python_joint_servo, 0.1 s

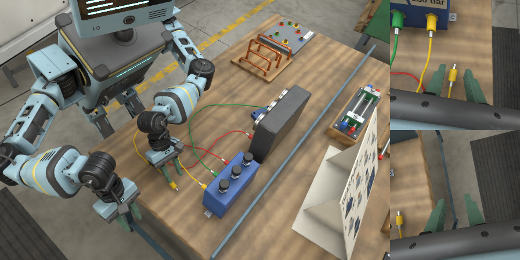R joints 115 59 -64 96 76 -89 29, 608 -375 125, 42 3 -91, 7 -100 0, 34. L joints 121 -15 -82 68 56 -89 74, 570 -171 78, 52 -6 -85, -11 -99 0, 34. Torso joints 337. Base. Camera 899 -490 928, -38 48 -79, 72 69 6
right.servo_j([2.002, 1.034, -1.116, 1.677, 1.319, -1.548, 0.513])
right.gripper.move(0.034)
left.servo_j([2.114, -0.254, -1.434, 1.182, 0.976, -1.547, 1.292])
left.gripper.move(0.034)
torso.move(0.337)
base.move(0.000, 0.000, 0.000)

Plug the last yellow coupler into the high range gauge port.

right.servo_j([2.002, 1.035, -1.116, 1.678, 1.319, -1.548, 0.513])
left.servo_j([2.089, -0.261, -1.420, 1.185, 0.949, -1.547, 1.285])
